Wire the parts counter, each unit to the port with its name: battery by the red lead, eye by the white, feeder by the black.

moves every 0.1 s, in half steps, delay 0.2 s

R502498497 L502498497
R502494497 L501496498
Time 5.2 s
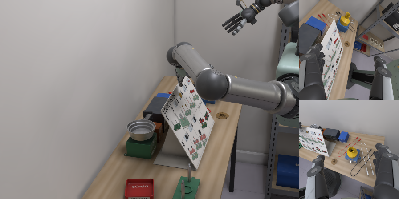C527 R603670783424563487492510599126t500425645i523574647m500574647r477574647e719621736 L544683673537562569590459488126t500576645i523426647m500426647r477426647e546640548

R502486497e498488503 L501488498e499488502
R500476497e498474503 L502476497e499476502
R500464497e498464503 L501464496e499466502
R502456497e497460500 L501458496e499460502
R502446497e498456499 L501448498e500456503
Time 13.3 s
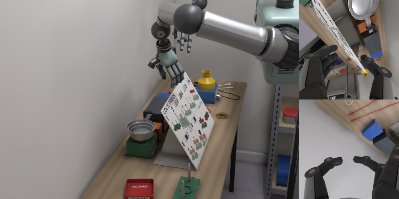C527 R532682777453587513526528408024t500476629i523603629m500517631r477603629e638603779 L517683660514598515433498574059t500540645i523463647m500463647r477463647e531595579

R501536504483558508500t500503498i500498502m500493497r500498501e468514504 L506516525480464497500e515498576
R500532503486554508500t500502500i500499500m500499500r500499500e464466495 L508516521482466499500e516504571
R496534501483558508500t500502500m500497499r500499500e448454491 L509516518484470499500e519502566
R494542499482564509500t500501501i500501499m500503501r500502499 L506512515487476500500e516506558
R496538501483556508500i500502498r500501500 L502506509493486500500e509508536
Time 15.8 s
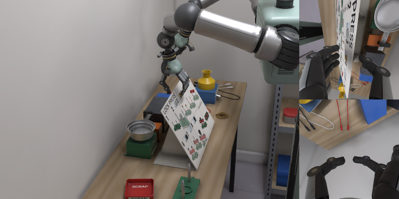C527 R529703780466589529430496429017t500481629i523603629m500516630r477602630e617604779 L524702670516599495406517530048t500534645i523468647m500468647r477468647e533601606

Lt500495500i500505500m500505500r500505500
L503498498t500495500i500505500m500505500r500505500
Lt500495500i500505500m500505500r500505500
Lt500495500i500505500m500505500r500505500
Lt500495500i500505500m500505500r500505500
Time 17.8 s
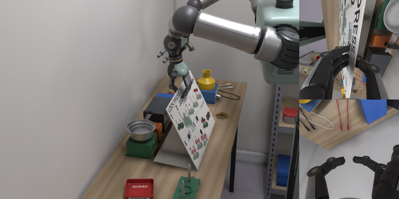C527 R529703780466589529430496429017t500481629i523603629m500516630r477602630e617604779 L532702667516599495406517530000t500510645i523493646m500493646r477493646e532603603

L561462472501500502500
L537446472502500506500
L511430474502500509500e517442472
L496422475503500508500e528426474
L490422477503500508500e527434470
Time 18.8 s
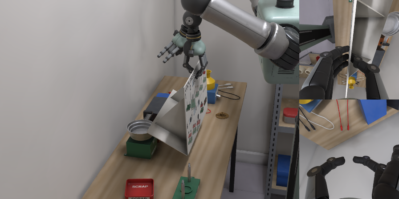C527 R529703780466589529430496429017t500481629i523603629m500516630r477602630e617603779 L544674656506600498405507530000t500508643i523493646m500494646r477494646e537581585

hold
hold
hold
hold
L505496496
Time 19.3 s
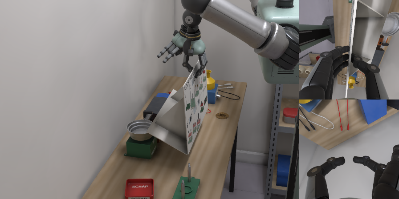C527 R529703780466589529430496429017t500481629i523603629m500516630r477602630e617603779 L544674656507600498405507530000t500508643i523493646m500494646r477494646e538580584

hold
Lt500479489
hold
hold
L487492470502500506500
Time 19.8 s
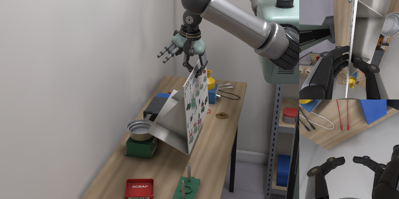C527 R529703780466589529430496429017t500481629i523603629m500516630r477602630e617603779 L544674655507600498405507530000t500509644i523494646m500494646r477494646e538580584

L470488440503500510500
L460484417504500515500
L455484406505500516500e519486408
L454482405505500516500e536472408
L453482408505500516500e540476410
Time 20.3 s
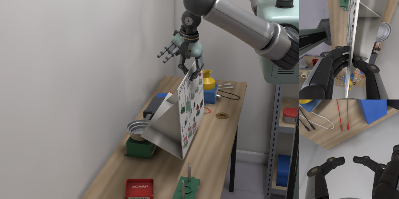C527 R529703780466589529430496429017t500481629i523603629m500516630r477602630e617603779 L536671642498600501405498531000t500509644i523493646m500494646r477494646e539579572

L453482410505500516500e536494408
L453484408505500516500e535508406
L452486403504500515500e538516407
L454488402502500513500e538524411
L457490402504500512500e541530414
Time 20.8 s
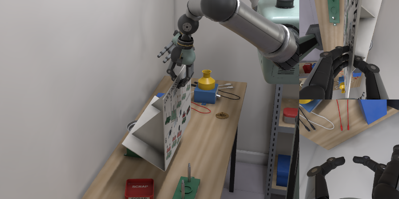C527 R529703780466589529430496429017t500481629i523603629m500516630r477602630e617604779 L522667617484598505406483530000t500509644i523494646m500494646r477494646e549576545

L459492406504500512500e543534420
L458494404503500510500e543538428
L460496403502500509500e542542433
L458496404502498509500e542544439
L456498405503498510500e540546447
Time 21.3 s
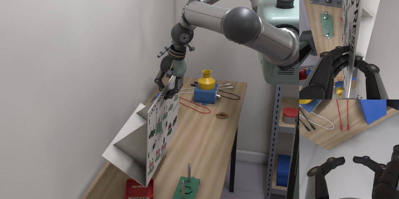C527 R529703780466589529430496429017t500481629i523603629m500516630r477602630e617604779 L509666590474596509408473529000t500509644i523494646m500494646r477494646e561585521

L452498406501496512500e538542454
L450496407501494512500
L450496410504494512500
L452498413504494512500
L460498427501494512500
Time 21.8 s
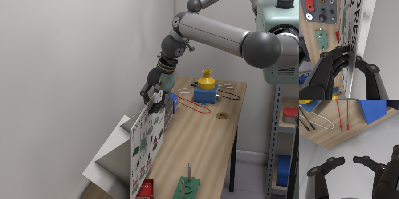C527 R529703780466589529430496429017t500481629i523603629m500516630r477602630e617604779 L495666564466594510410465526000t500510645i523494646m500494646r477494646e572597507

L470496447502496509500
L484494472
hold
L504496502500500503500
hold
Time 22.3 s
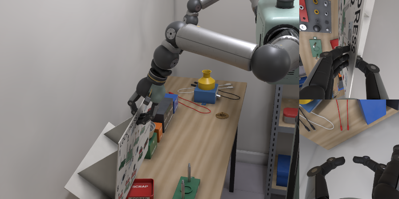C527 R529702780466589529430496429017t500481629i523603629m500516630r477602630e617604779 L487666548460591510411459522000t500510645i523494646m500494646r477494646e577605502

R505498504500502500500
R519506518498508501500
R535516534495512504500
R535526534494512505500
R528530524494510505500
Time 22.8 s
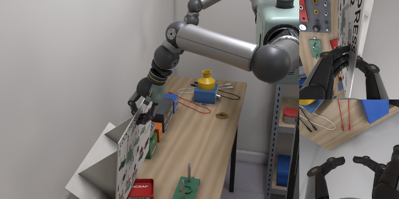C527 R531704782467590530427495432017t500481629i523603629m500516630r477602630e619605780 L487666548460591510412459522000t500510645i523494646m500494646r477494646e578605502

R524530522494510505500
R522530519494510505500e541604504
R515548514491512504500e529602496
R508576511489516506500e514584492
R486582508490514507500e498590487
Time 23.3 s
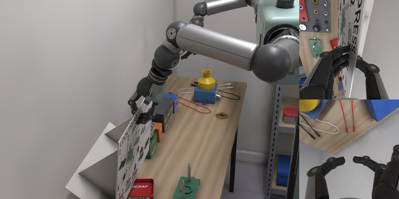C527 R537713789466590527421487441017t500481629i523603629m500516630r477602630e632627783 L487666549460591510412458522000t500510645i523494646m500494646r477494646e577605502

R474584502491512504500
R461578502495510504500
R456576505501510502500
R462562509503508500500
R471544512503508500500
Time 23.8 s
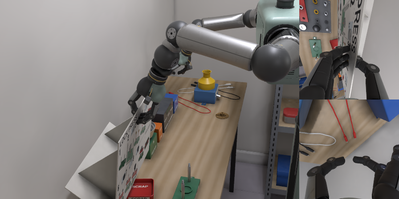C527 R531736791466591524415480452017t500481629i523603629m500516630r477602630e630654778 L487666549460591510412458522000t500510645i523494646m500494646r477494646e577605502

R484526509 Lt500477486
R497508502502502499500
R503498500
hold
hold
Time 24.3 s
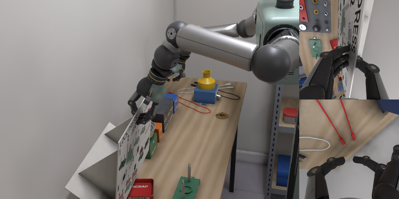C527 R525745793468591527412482456017t500481629i523603629m500516630r477602630e623665773 L487666549460591510412458522000t500510645i523494646m500494646r477494646e578605502

hold
R503498500
R504498502
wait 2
R497506492495498494500
R492514483490498483500
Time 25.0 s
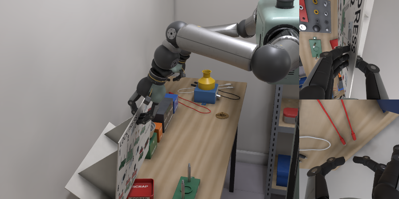C527 R526745793468591527412482456017t500481629i523603629m500516630r477602630e623665773 L487666549460591510412458522000t500510645i523494646m500494646r477494646e578605502

R489520476486496475500
R487522472484496472500
R488528471482496473500
R488534471485496476500
R496542481491496484500
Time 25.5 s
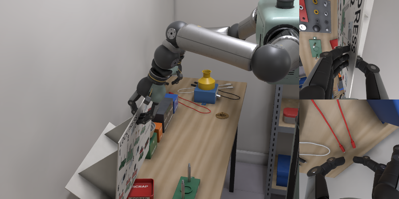C527 R524750788483597517411492455017t500481629i523603629m500516630r477602630e608670768 L487666549460591510412459522000t500510645i523494646m500494646r477494646e577605502

R500544493
R503526500
hold
R503498500
hold
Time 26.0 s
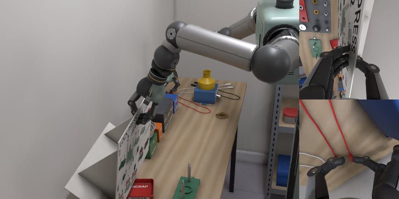C527 R522760784495599509412499453017t500481629i523603629m500516630r477602630e596672762 L487666549460591510412458522000t500510645i523494646m500494646r477494646e578605502

hold
hold
hold
R503500498
hold
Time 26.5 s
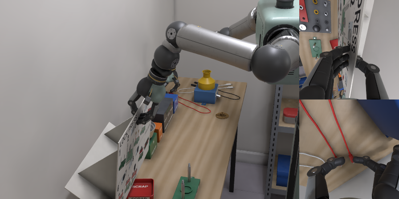C527 R522760784494599509412499453017t500481629i523603629m500516630r477602630e596672762 L487666549460591510412458522000t500510645i523494646m500494646r477494646e578605502

R502498499
hold
hold
R498514507
R494528512500498497500
R496530508
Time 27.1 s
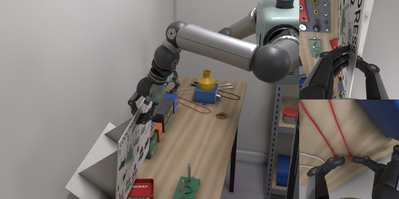C527 R522760784494599509412499453017t500481629i523603629m500516630r477602630e596672762 L487666549460591510412458522000t500510645i523494646m500494646r477494646e578605502

R498524501
R502518499
R503512500
R503506500
Rm500501501
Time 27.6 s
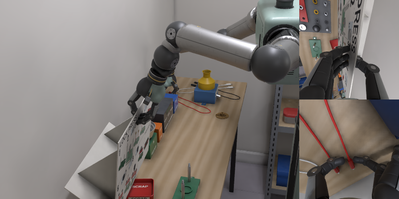C527 R521768785496600509412501452017t500481629i523603629m500516630r477602630e592673759 L487666549460591510412459522000t500510645i523494646m500494646r477494646e578605502

Rt500499501
hold
Rt500501501m500500501
R504500499t500504501m500496501
R504498499
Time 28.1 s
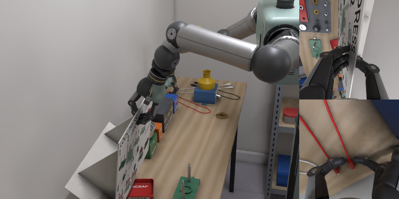C527 R521768785496599509412501452017t500482628i523603628m500516630r477602630e591673759 L487666548460591510412458522000t500510645i523494646m500494646r477494646e577605502

R504498499t500504501m500496501
Rt500504500m500495500
R504500499m500495500
Rt500501500m500498500
R502502499t500500499i500498502m500498498
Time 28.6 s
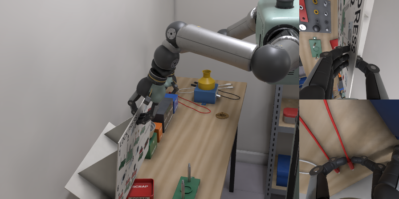C527 R521768785496599509412501452008t500486629i523603628m500512631r477602630e592673759 L487666549460591510412458522000t500510645i523494646m500494646r477494646e578605502

Rt500501498i500495504m500496497r500497503
Ri500494505r500494505
Rt500502499i500494505r500492506
Rt500502500i500494505m500497500r500493505
Ri500494505m500498500r500494505
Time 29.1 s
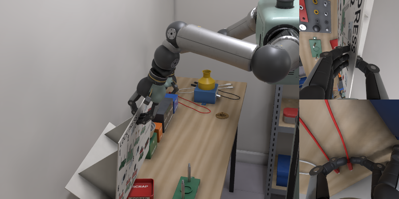C527 R521768785495599509412500452004t500487628i523601630m500509629r477599632e592673759 L487666549460591510412458522000t500510645i523494646m500494646r477494646e578605502

R506496501t500503500i500494505r500493504
R506490501t500503499i500494505m500497499r500493504
R506486501i500494505r500495504
R503482500t500502499i500493505r500493504
R502480499t500501500i500494504r500497502
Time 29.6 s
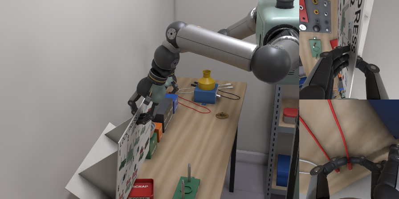C527 R521767785495599509412500452003t500488628i523597634m500508630r477590639e593673759 L487666549460591510412458522000t500510645i523494646m500494646r477494646e578605502

R502478499i500497502r500505496
R503480500i500498501r500511493
R503480500t500502499
hold
Ri500501499r500504497
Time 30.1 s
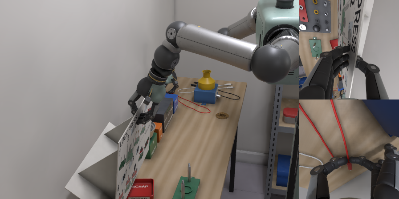C527 R521762785496599509412501452003t500488629i523590639m500508630r477588641e593672761 L487666549460591510412458522000t500510645i523494646m500494646r477494646e578605502

hold
hold
R517474512504496502500t500504498m500495497
R532450526508492507500t500505497i500496502m500492496r500497502
R546434538510488510500t500506497i500494504m500491495r500496503
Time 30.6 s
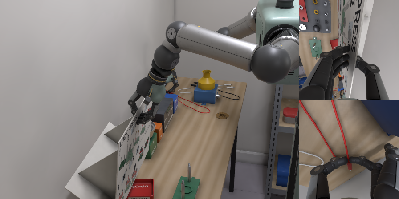C527 R521760785495599510412501452003t500488629i523590638m500508630r477596635e593671761 L487666549460591510412458522000t500510645i523494646m500494646r477494646e578605502

R552428539511486512500i500494504m500492496r500495503
R556424525512484513500t500506497i500494503m500491495r500495504
R558426501514484512500t500507496i500494503m500489494r500495503
R557440462516484511500t500508495i500495502m500487492r500494503
R552456429513484508500t500510494m500485490r500496502
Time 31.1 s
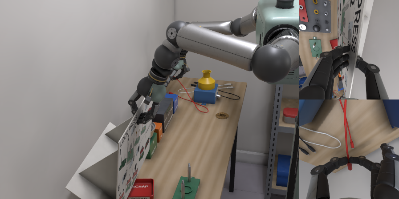C527 R534741794483597519419498441000t500489628i523582643m500507630r477590639e615663773 L487666549460591510412458522000t500510645i523494646m500494646r477494646e578605502

R547468412505484504500t500511493i500498501m500484489r500495502
R543470410502486499500t500512493m500482488r500495503
R541470412495486494500i500499501r500495503e498468507
R544472415490486487500t500509494m500485490r500496502e483466508
R543472418488486484500t500507496i500502499m500488493r500500499e478474507
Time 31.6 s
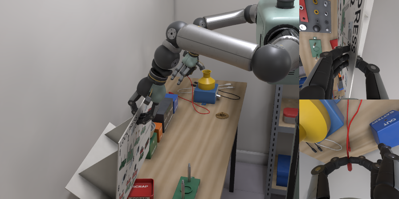C527 R546730773476594523429500430000t500490628i523579645m500507630r477582643e631648780 L487666549460591510412458522000t500510645i523494646m500494646r477494646e577605502

R542472416488486484500t500505498i500505497m500492496r500504498e475488504
R533482420488486487500t500503499i500509495m500495498r500508496e472500499
R523492428489486488500i500510494r500510495e470502500
R515502426490486490500t500504498i500509495m500493496r500508495e462506499
R504518419490486493500i500505498r500504497e451522492
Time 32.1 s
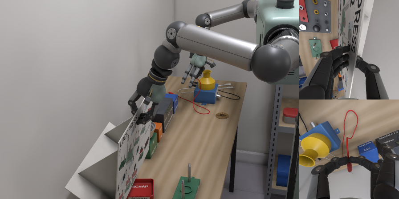C527 R556724750486598511439500421000t500490629i523584642m500507631r477585642e626641781 L487666549460591510412458522000t500510645i523494646m500494646r477494646e577605502

R495534414488484494500t500505497i500499501m500492495r500500499e445534486
R486548415488484497500i500495503m500491495r500496503e442534483
R480554420490484500500t500506496i500497502m500490494r500493504e441530482
R480554423491484502500i500495503r500493504e440528477
R481554422490484500500t500507496m500489493
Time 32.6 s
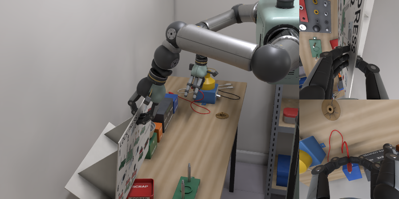C527 R555733728491600499451495413000t500490629i523587640m500507631r477589640e613647779 L487666549460591510412458522000t500510645i523494646m500494646r477494646e577605502

R481554422490486500500i500497501m500488492r500496502
R481556422491486502500i500498501m500490493r500496502
R480554423491484502500i500497501r500496502
R481548432491486502500t500508495i500496502m500488492
R487540442493488500500t500506496i500496502m500490494r500497501
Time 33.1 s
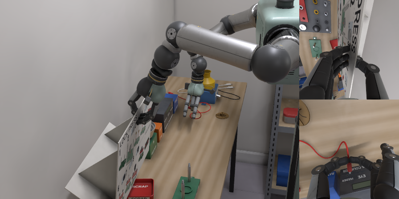C527 R549749706491599490464487408000t500490629i523583643m500507631r477581644e599659771 L487666549460591510412458522000t500510645i523494646m500494646r477494646e578605502

R493526460496492501500t500507496i500496502m500489493
R497510482t500506496m500490494
R502502499498500501500
hold
hold
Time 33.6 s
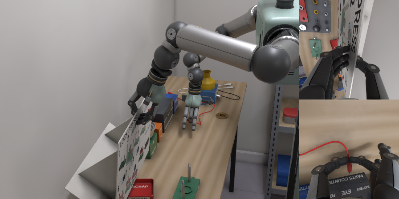C527 R546757694492599485471483406000t500490629i523578645m500507631r477577645e593668763 L487666548460591510412458522000t500510645i523494646m500494646r477494646e578605502

hold
hold
hold
R502498503 Lt500476486i500511495
hold
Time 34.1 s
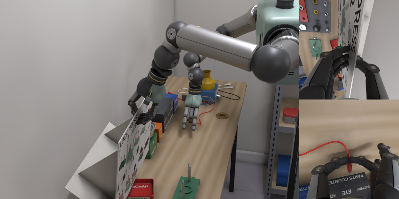C527 R546757694492598484471483406000t500490629i523578645m500507631r477577645e593667763 L487666548460591510412458522000t500510645i523494646m500494646r477494646e578605502

hold
R479498486499500496500
R455500474497498492500
R434502472497498490500m500489493r500501500
R426506478497498490500m500490494
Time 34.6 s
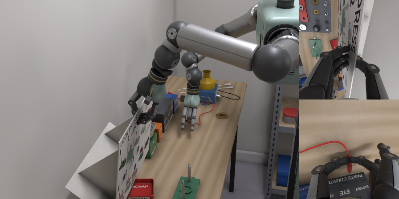C527 R543757692494598484471483406000t500490629i523578645m500507631r477577645e591668762 L487666549460591510412458522000t500510645i523494646m500494646r477494646e578605502

R435506494
R456506508
R479502508
hold
R502498503
